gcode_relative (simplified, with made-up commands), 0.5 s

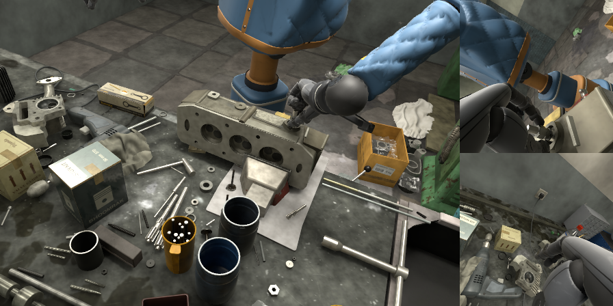R 524 79 366, 0 0 -100, 100 0 0, 96, tips 17 -13 122, 29 106 124, 6 107 125, -18 107 121. L 221 425 185, 19 -40 -90, 62 76 -20, 10, tips 17 -28 124, 25 -65 125, 6 -44 74, -13 -40 66. Camera 712 892 647, -42 -61 -68, -87 49 9

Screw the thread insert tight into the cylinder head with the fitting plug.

T1 G91 G1 X-0.3 Y-0.1 Z0.2
T2 G91 G1 X-1.2 Y2.3 Z0.0 A0.2 B-0.5 C56.1 S9.1
